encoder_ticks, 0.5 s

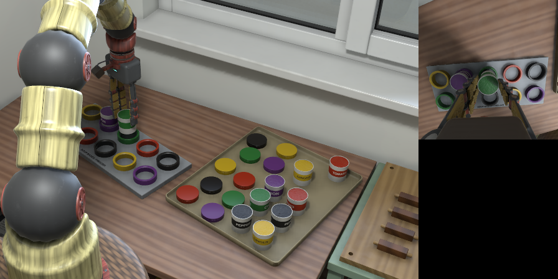R joints -42 42 24 67 0 47 42, 557 471 100, -1 -1 -100, 0 -100 1, 49. Torso joints 282. Base. Camera -318 -706 1117, 57 56 -60, 71 -70 2
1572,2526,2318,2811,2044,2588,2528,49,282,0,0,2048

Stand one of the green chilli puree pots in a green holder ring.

1573,2529,2319,2810,2047,2583,2525,46,282,0,0,2048
